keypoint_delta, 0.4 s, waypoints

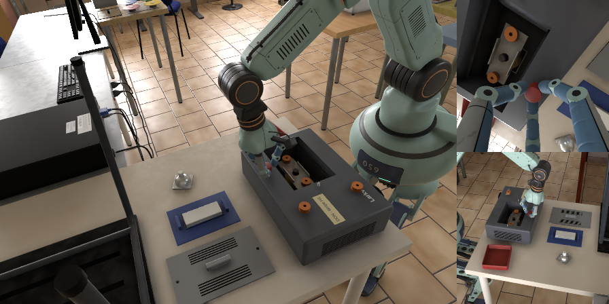R 51 542 568, 22 97 7, -90 23 -36, 20, tips 0 -17 146, 15 9 146, -16 9 146. Base. Camera 664, -6 65 76, 100 9 0

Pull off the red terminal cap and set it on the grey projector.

R500504500485504494514497505t500507497i490495495m510494495 B500500500
